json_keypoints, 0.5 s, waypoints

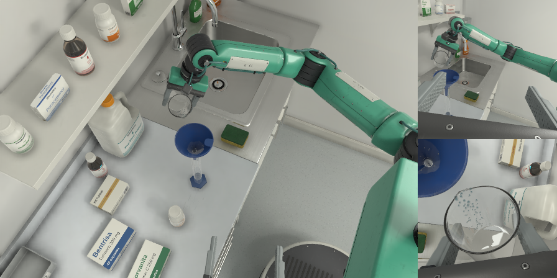R 743 -175 334, 26 34 -90, 86 34 37, 70. L 385 185 556, 30 -94 -16, -95 -29 -3, 110. Camera 373 338 1241, 22 -43 -87, -90 -43 -2
{"right": {"points": [711.9, -215.8, 442.6, 704.0, -190.4, 317.3, 781.3, -159.7, 350.8]}, "left": {"points": [349.9, 297.9, 575.4, 323.4, 165.7, 554.0, 447.5, 204.1, 558.5]}}

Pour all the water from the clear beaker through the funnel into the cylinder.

{"right": {"points": [731.4, -242.8, 380.4, 729.9, -180.3, 269.9, 808.3, -197.2, 290.3]}, "left": {"points": [349.1, 298.3, 575.5, 322.6, 166.1, 554.1, 446.8, 204.4, 558.8]}}
